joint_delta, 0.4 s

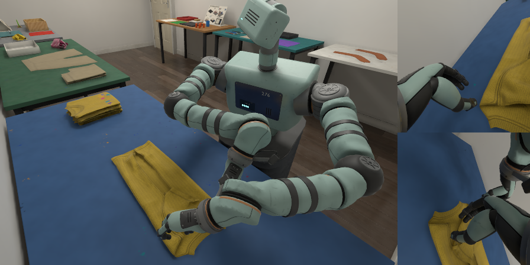R joints 101 12 -65 82 96 -131 119, 523 100 98, -6 -25 -97, 99 10 -9, 30, tips 12 18 105, 18 60 105, 3 61 105. L joints 88 46 -59 70 113 -60 10, 674 69 99, -5 -24 -97, -70 70 -14, 30, tips 13 -18 104, 18 -61 105, 3 -61 105. Torso joints 150. Base. Camera 870 278 582, -65 -50 -57, -61 80 0

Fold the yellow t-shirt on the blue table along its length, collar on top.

R482500498505472519487499t500501500i500500500m500500500 L499457526431555434363499t500499500i500500501m500500500 B500500500
